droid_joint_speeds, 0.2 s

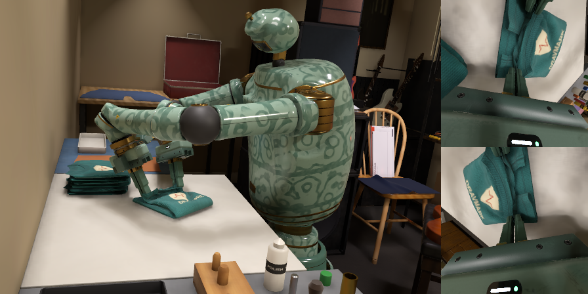R joints 82 16 -79 107 -126 87 23, 413 76 34, -13 46 -88, 57 -69 -44, 5. L joints 99 19 -95 73 153 -137 -31, 510 148 35, -43 21 -88, -57 69 45, 2. Torso joints 212. Base. Camera 596 1248 443, -24 -94 -24, -97 22 9

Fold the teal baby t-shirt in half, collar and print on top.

[0.00, 0.01, 0.00, 0.02, -0.01, 0.00, 0.02, 0.86, 0.01, 0.01, 0.00, 0.01, 0.01, 0.00, 0.00, 0.85, 0.000, 0.000, 0.000, 0.00]
